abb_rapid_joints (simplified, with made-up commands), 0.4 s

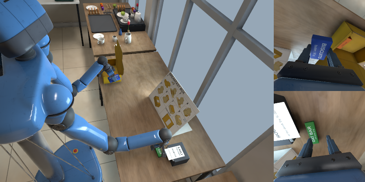R joints 20 26 80 9 -108 -97, 565 -351 849, 2 16 -99, -98 17 0, 48. L joints 14 11 112 5 -100 -12, 551 313 912, 41 1 -91, 0 100 1, 54. Torso joints 658. Base. Camera 97 -720 1971, 39 56 -73, 87 -48 9
T_ROB_R: MoveAbsJ [19.5,26.4,80.2,9.5,-108.2,-96.7], v10, fine, tool0;
T_ROB_R: g_MoveTo 47.8;
T_ROB_L: MoveAbsJ [14.1,11.1,112.1,5.4,-99.8,-12.2], v10, fine, tool0;
T_ROB_L: g_MoveTo 53.8;
Set_torso [657.8];
Set_base [0.0,0.0,0.0];

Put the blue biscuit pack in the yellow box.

T_ROB_R: MoveAbsJ [17.8,29.2,76.2,8.2,-106.5,-95.4], v60, fine, tool0;
T_ROB_L: MoveAbsJ [27.7,21.6,98.6,10.3,-99.8,-29.0], v400, fine, tool0;
T_ROB_L: g_MoveTo 49.7;
Set_base [0.0,0.1,0.0];
